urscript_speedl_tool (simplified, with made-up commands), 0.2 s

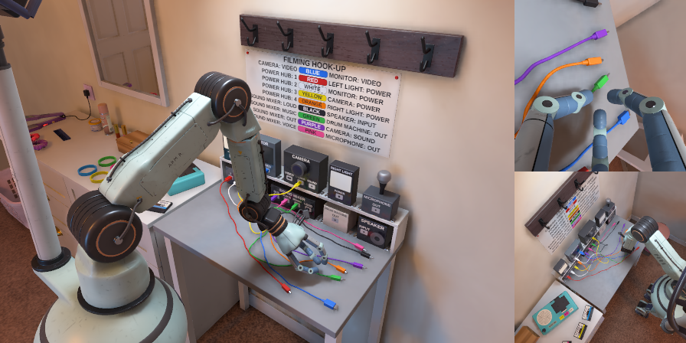R 147 813 842, 70 67 -24, 4 -37 -93, 22, tips 0 -19 147, 16 9 147, -17 9 146. Base. Camera 863, -2 51 86, 100 4 0

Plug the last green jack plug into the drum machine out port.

speedl(in_tool([0.005, -0.002, 0.012, 0.00, 0.00, 0.00]), a=5)
rq_move(216)
set_thumb([0.000, 0.000, 0.000])
set_index([0.000, 0.000, 0.000])
set_middle([0.000, 0.000, 0.000])
set_base([0.000, 0.000, 0.00])
